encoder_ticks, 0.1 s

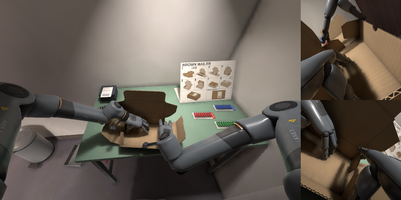R joints 67 52 -110 131 11 -83 124, 427 -68 64, 8 -1 -100, 99 -13 8, 96, tips 6 -23 116, 34 145 94, 6 140 113, -22 144 97. L joints 80 51 -123 87 -7 25 69, 501 74 16, 1 -3 -100, 0 100 -3, 96, tips 17 13 121, 29 -106 124, 6 -107 125, -18 -107 121. Torso joints 716. Base. Head -1 45. Camera 127 0 654, 71 -1 -70, -1 -100 0
2806,2644,800,3537,2171,1109,3455,96,6,-23,116,34,145,94,6,140,113,-22,144,97,2959,2623,645,3042,1973,2328,2838,96,17,13,121,29,-106,124,6,-107,125,-18,-107,121,716,0,0,2048,2041,2557

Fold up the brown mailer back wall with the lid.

2802,2614,802,3513,2181,1087,3482,96,7,-23,116,33,146,93,6,132,118,-22,144,97,2950,2604,639,3020,1977,2328,2841,88,17,8,122,29,-105,124,6,-103,126,-18,-107,121,715,0,0,2048,2040,2557
